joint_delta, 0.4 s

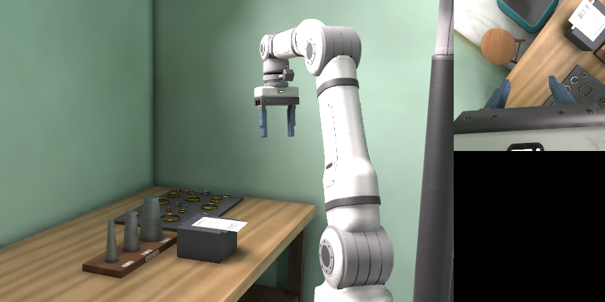R joints 55 17 77 -1 94 -8, 338 -406 270, -9 11 -99, 74 67 1, 68. Torso joints 359. Base. Camera -77 1003 465, 36 -92 -17, -93 -37 2

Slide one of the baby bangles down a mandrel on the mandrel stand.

R485554440536535692500 B500500500
